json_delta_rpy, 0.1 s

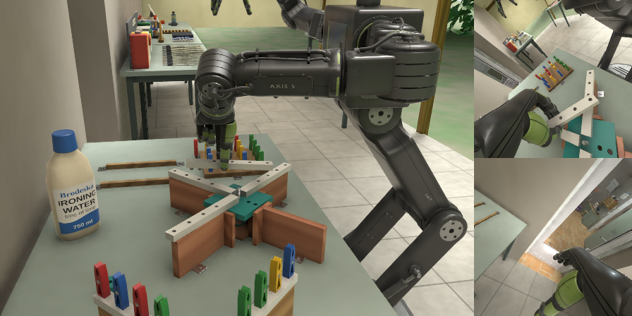R 353 -382 383, 0 0 -100, 100 0 0, 96, tips 15 -12 123, 21 106 124, 4 106 125, -13 107 122, -28 104 102. L 420 357 136, 1 0 -100, 1 100 0, 15, tips 15 -31 124, 24 -61 126, 7 -62 125, -11 -42 56, -22 -41 51. Base. Camera 456 1151 464, -7 -92 -38, -100 8 0

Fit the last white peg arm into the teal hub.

{"left": {"position": {"x": -13.7, "y": 15.4, "z": 0.3}, "rotation": {"roll": -0.2, "pitch": -0.2, "yaw": -7.7}, "grip": 0.00}}
